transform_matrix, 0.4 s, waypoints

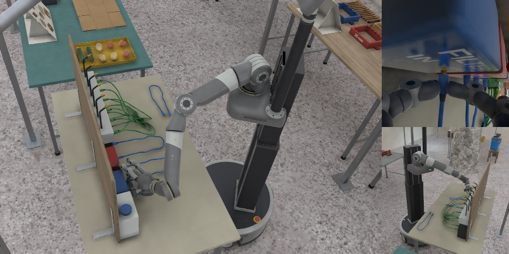R 577 454 863, 81 -34 -48, 28 -48 83, 7, tips 0 -19 158, 30 94 176, 0 12 162, -30 94 177. Base. Camera 231 1498 2454, 5 -68 -73, -98 -17 9
matrix: 0.514 0.283 0.810 0.577 0.806 -0.483 -0.343 0.454 0.294 0.828 -0.476 0.863; gripper: 0.007; thumb: 0.000 -0.019 0.158; index: 0.030 0.094 0.176; middle: 0.000 0.012 0.162; ring: -0.030 0.094 0.177
base: 0.000 0.000 0.000

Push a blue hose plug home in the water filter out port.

matrix: 0.434 0.288 0.854 0.578 0.837 -0.480 -0.263 0.451 0.334 0.828 -0.450 0.861; gripper: 0.023; thumb: 0.000 -0.025 0.158; index: 0.030 0.106 0.170; middle: 0.000 0.021 0.161; ring: -0.030 0.107 0.170
